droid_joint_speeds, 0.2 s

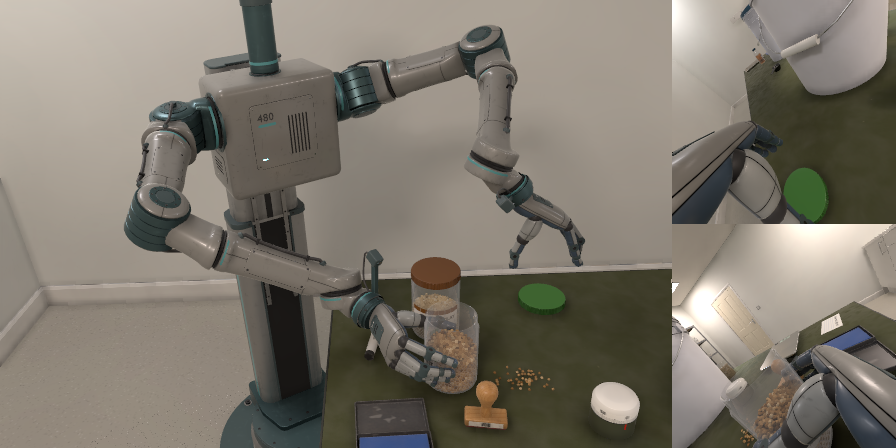R joints 81 26 64 93 -35 63 1, 649 49 827, 56 79 -26, 82 -58 1, 84, tips 15 -6 122, 22 90 122, 4 94 123, -12 90 120, -28 89 104. L joints 121 51 47 102 41 93 -94, 581 311 865, 4 -3 -100, -49 -87 1, 93, tips 15 9 122, 21 -104 119, 4 -105 123, -13 -106 119, -29 -101 98. Torso joints 733. Camera 1260 -397 1460, -81 35 -47, 44 90 -8

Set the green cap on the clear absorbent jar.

[0.01, 0.01, 0.00, 0.01, 0.01, 0.00, -0.01, 0.31, 0.006, 0.113, -0.017, -0.003, -0.052, -0.004, 0.000, -0.030, 0.000, 0.000, 0.000, 0.000, 0.000, 0.000, 0.000, -0.12, 0.07, -0.07, 0.01, -0.16, 0.15, 0.04, 0.00, 0.000, 0.000, 0.000, 0.000, 0.000, 0.000, 0.000, 0.000, 0.000, 0.000, 0.000, 0.000, 0.000, 0.000, 0.000, -0.006]
